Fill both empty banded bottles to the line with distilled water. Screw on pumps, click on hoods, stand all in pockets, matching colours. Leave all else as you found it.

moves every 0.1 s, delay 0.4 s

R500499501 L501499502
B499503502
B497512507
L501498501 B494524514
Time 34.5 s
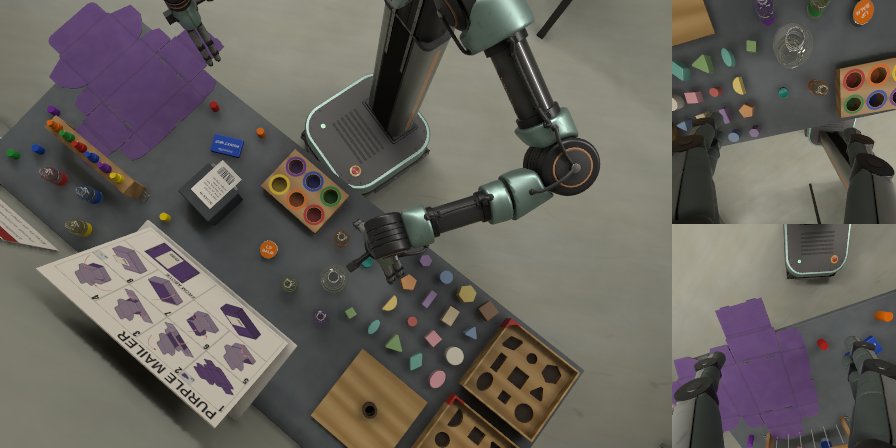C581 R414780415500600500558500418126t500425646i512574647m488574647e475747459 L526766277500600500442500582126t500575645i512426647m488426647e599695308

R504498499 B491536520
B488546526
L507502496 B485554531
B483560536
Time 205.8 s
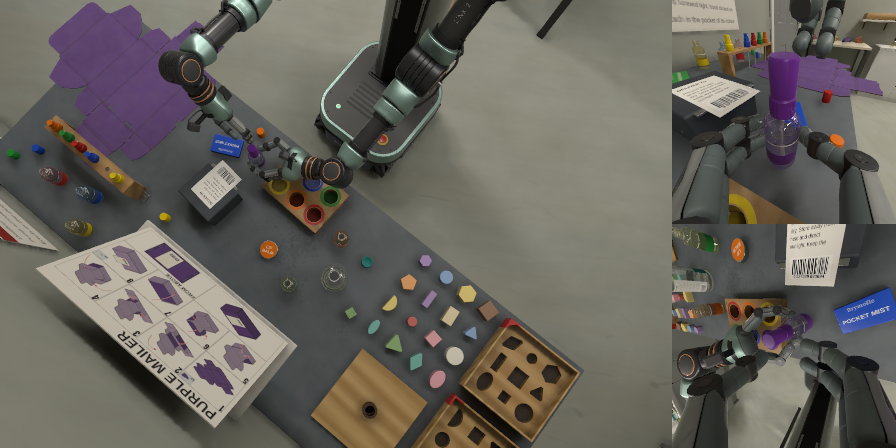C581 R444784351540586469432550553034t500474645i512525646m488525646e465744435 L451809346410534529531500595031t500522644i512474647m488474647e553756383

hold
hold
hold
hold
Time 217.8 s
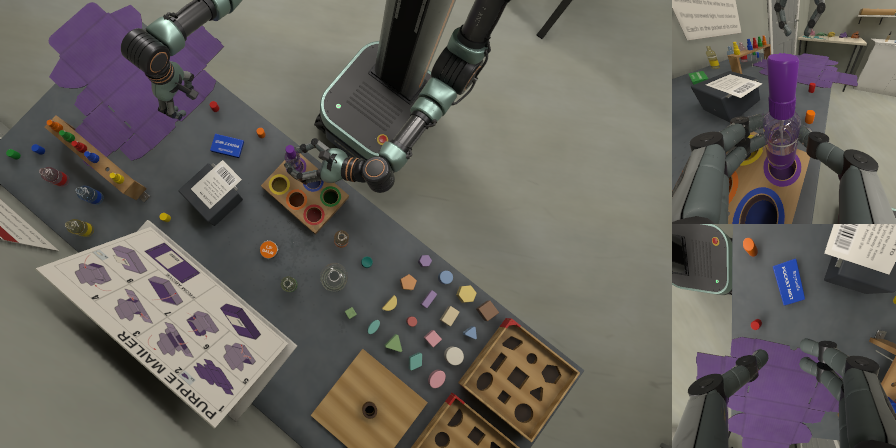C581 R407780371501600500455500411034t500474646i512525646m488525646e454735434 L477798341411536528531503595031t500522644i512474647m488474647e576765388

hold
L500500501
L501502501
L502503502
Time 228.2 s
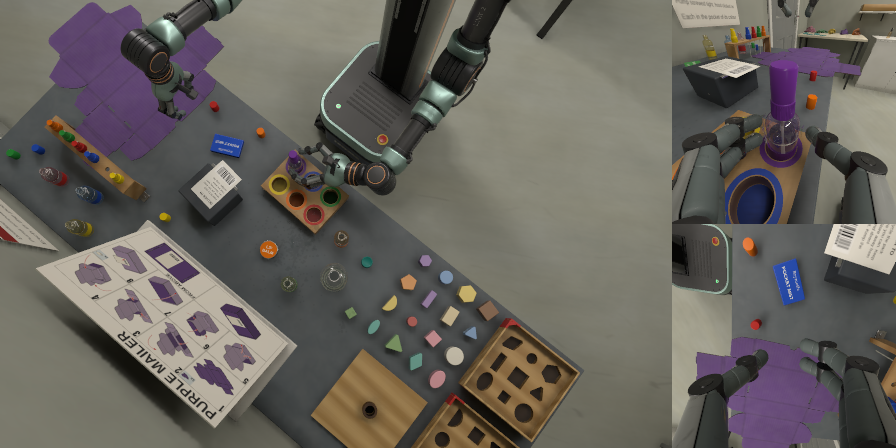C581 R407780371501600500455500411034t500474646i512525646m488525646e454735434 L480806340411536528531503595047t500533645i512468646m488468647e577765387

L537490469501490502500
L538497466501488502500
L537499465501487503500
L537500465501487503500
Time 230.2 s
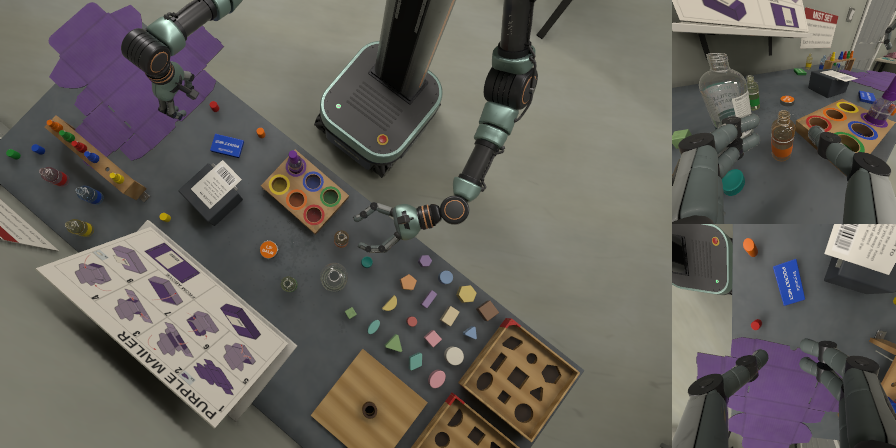C581 R407780371501600500455500411034t500474646i512525646m488525646e454735434 L520799293406527481480499598053t500536645i512465646m488465646e604758375

hold
hold
hold
hold
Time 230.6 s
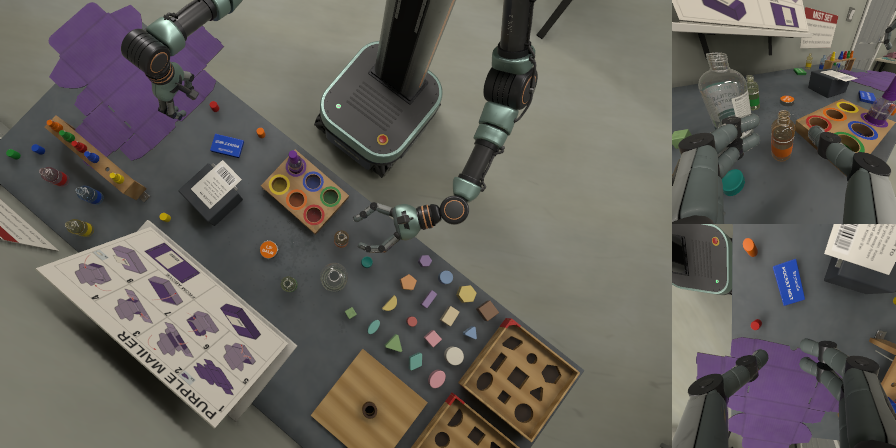C581 R407780371501600500455500411034t500474646i512525646m488525646e454735434 L520799293406527481480499598053t500536645i512465646m488465646e604758375

hold
hold
hold
hold
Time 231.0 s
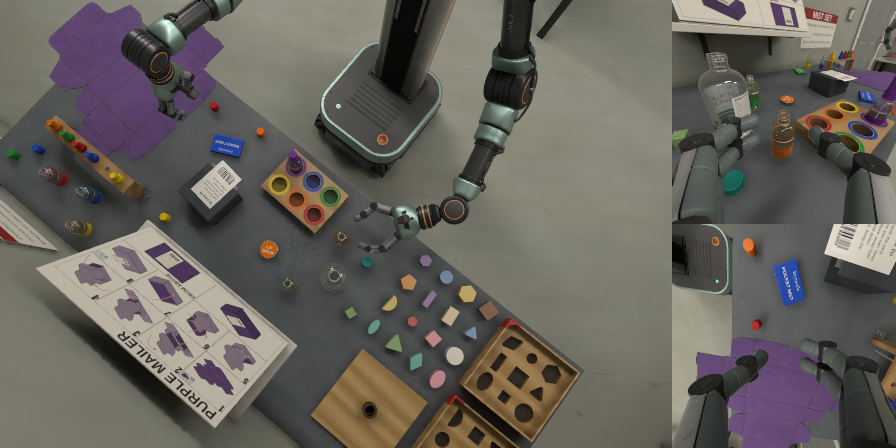C581 R407780371501600500455500411034t500474646i512525646m488525646e454735434 L520799293406527481480499598053t500536645i512465646m488465646e604758375

L497503501
L493508500
L486515499
L480520497499499499500t500496500i500504500m500504500
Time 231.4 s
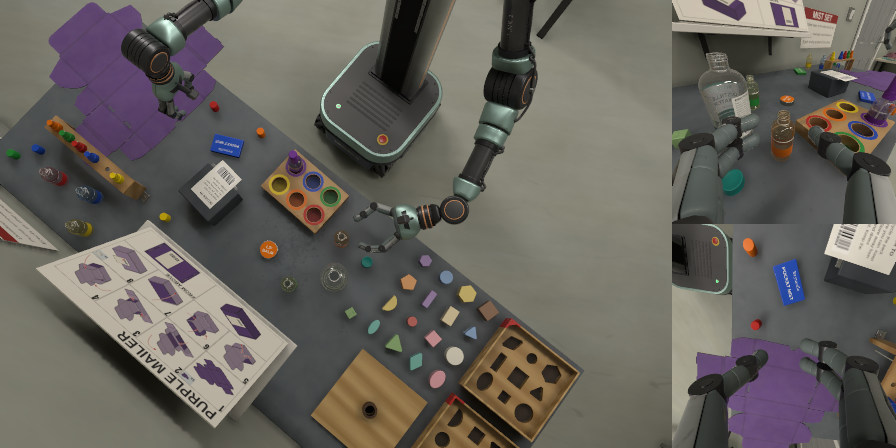C581 R407780371501600500455500411034t500474646i512525646m488525646e454735434 L520799293406527481480499598053t500536645i512465646m488465646e604758375

L479521498t500492499i500506500m500506500
L481517498t500497500i500503500m500503500
L487512499500500500500t500495500i500505500m500505500
L492507500t500496500i500505500m500505500
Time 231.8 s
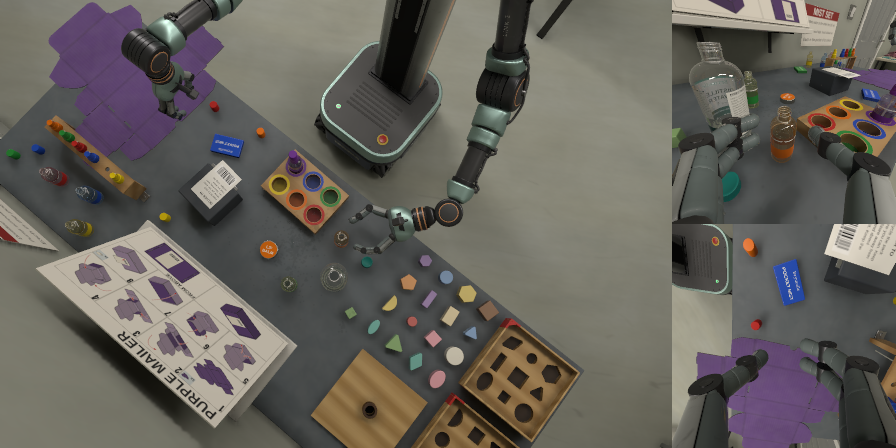C581 R407780371501600500455500411034t500474646i512525646m488525646e454735434 L515805292406528481480500598052t500535645i512466646m488466646e596758372

L496503501m500505500
L499500501t500496500i500505500m500505500
Lt500499500i500505500m500505500
Lt500499500i500501500m500501500
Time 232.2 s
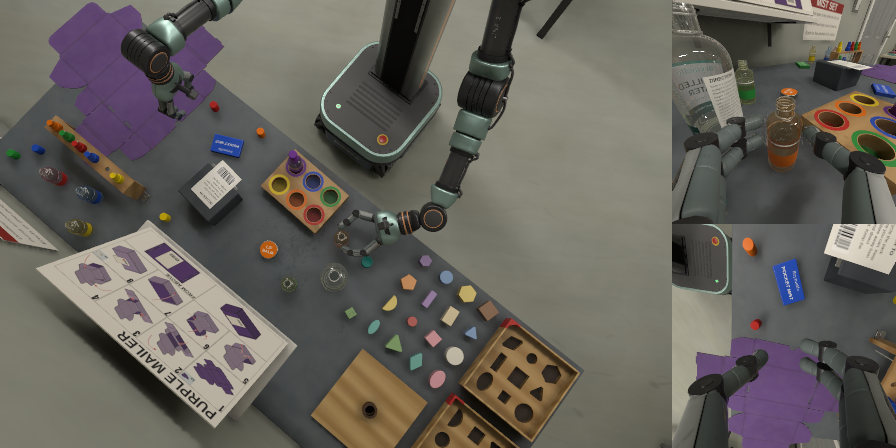C581 R407780371501600500455500411034t500474646i512525646m488525646e454735434 L509811291406528480479500598042t500529645i512471647m488471647e588757369

Lt500486496i500509497m500509497
Lt500474490i500518494m500518494
Lt500468485i500523491m500524491
Lt500470486
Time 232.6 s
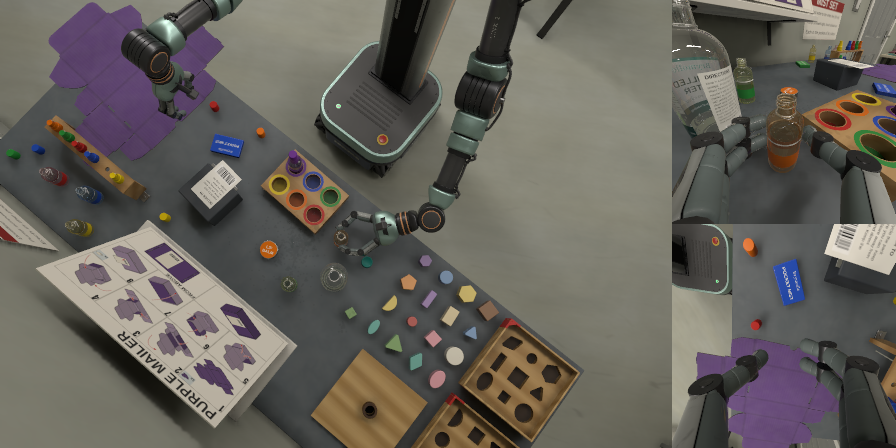C581 R407780371501600500455500411034t500474646i512525646m488525646e454735434 L509812291406528480479500598036t500528646i512475647m488475647e586756368

Lt500470487i500525491m500525491
Lt500471487
hold
L500495501
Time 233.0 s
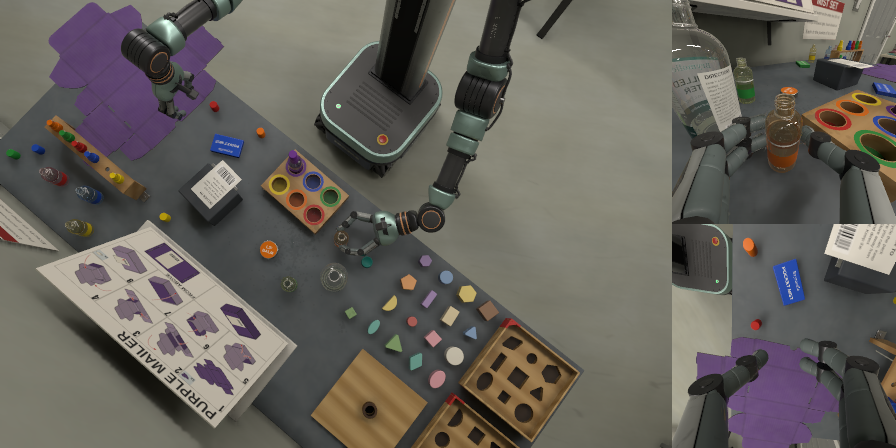C581 R407780371501600500455500411034t500474646i512525646m488525646e454735434 L509812291406528480479500598031t500524644i512476646m488476646e586756368

R501498502 L500489501
R502498502500500501500 L500477502500501500500
L500466504
R501498502 L496464510498505497500
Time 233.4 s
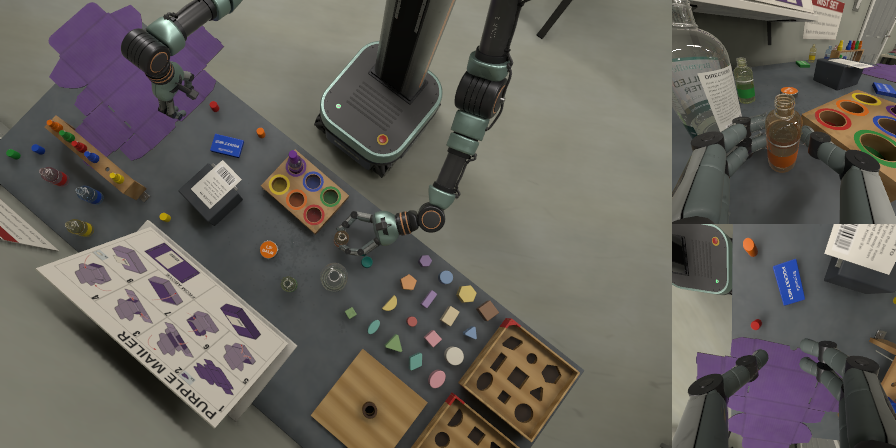C581 R407780371501600500455500411034t500474646i512525646m488525646e454735434 L509812291406528480479500598031t500524644i512476646m488476646e587756369

L490469518497510494500
L486476523496514492500
L485483525495515490500
L485485525495515490500
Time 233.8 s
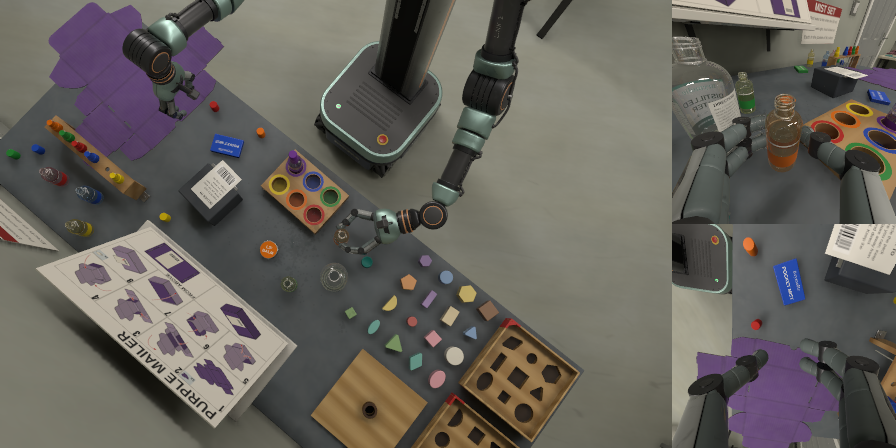C581 R408780371500600500455500411034t500474646i512525646m488525646e455736434 L508801292406529483482501598031t500524644i512476646m488476646e593758372

L486485526495514489500
R501499502 L487484527495514489500
L487484529495514489500
L487485527495514489500
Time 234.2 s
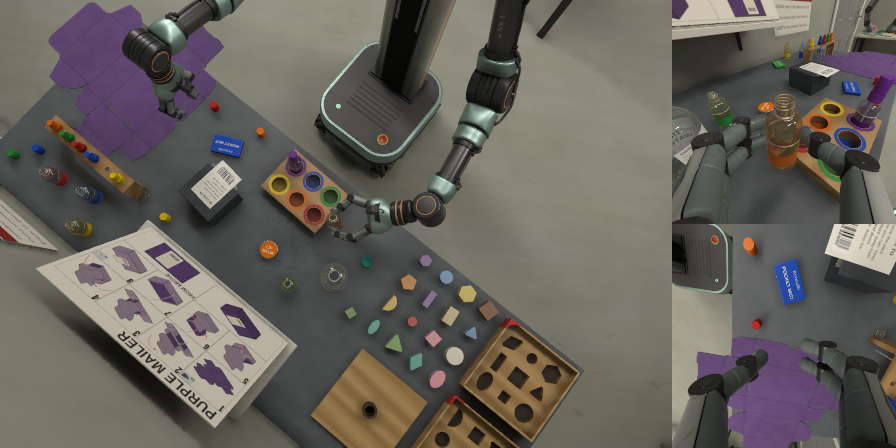C581 R407780371500600500455500411034t500474646i512525646m488525646e455736434 L502794302409541499503508600031t500524644i512476646m488476646e593758372

L488486525495512490500
L491488519496509492500
L495492513498506494500
L499495507
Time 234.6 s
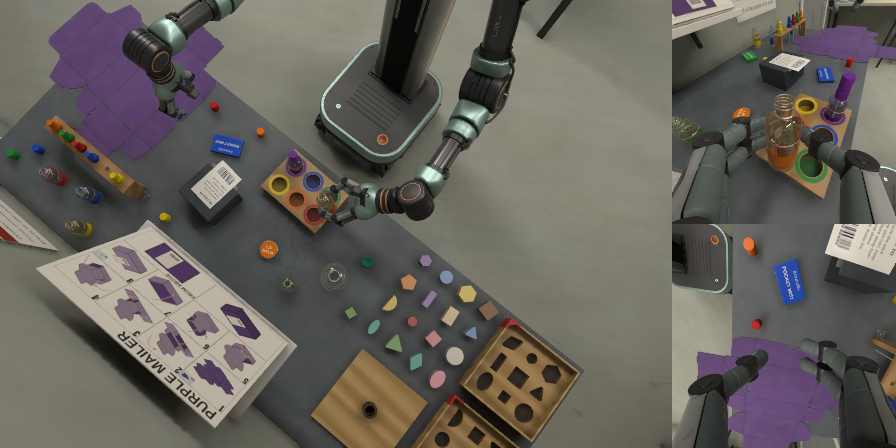C581 R407780372500600500455500411034t500474646i512525646m488525646e455736434 L497788313418556512523513596031t500524644i512476646m488476646e588759373

L500497503500502499500
hold
hold
hold
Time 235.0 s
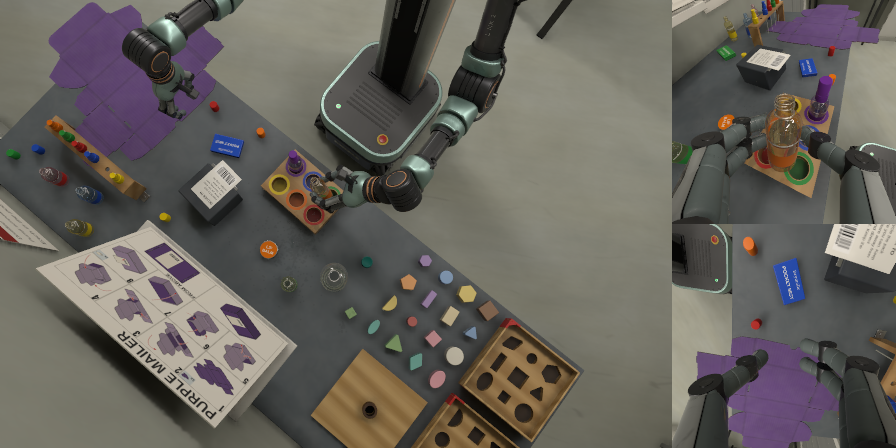C581 R407780371500600500455500411034t500474646i512525646m488525646e455736434 L494785318424563517533514593031t500524644i512476646m488476646e584759373

hold
L500498502
hold
hold
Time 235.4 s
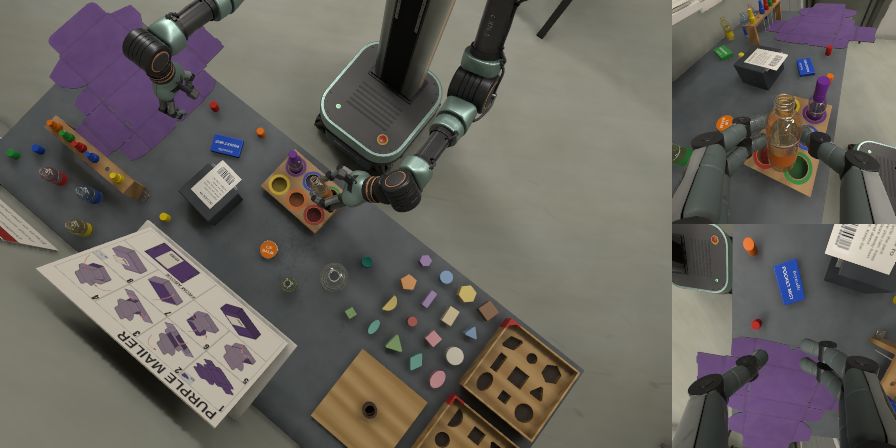C581 R407780371500600500455500411034t500474646i512525646m488525646e455736434 L494785318425563518534514593031t500524644i512476646m488476646e583759373

hold
hold
hold
B503497500
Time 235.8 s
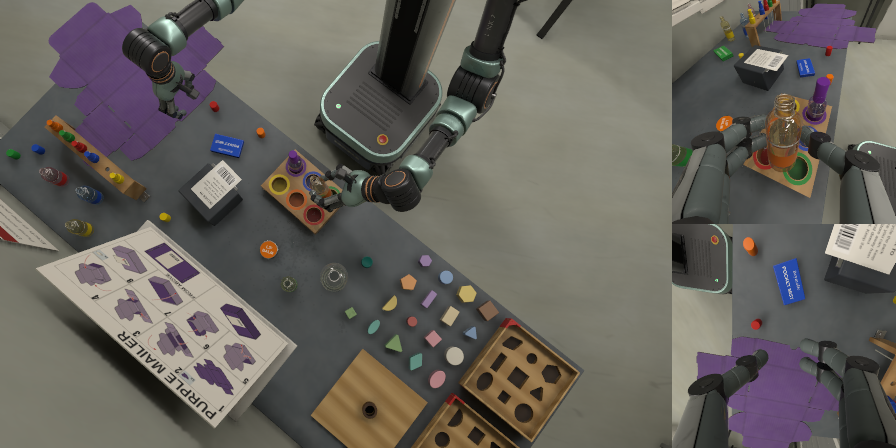C581 R407780371500600500455500411034t500474646i512525646m488525646e455736434 L494785319425563518534514593031t500524644i512476646m488476646e583759373

B509491500
L499499501 B518482500
B526475500
B534467501
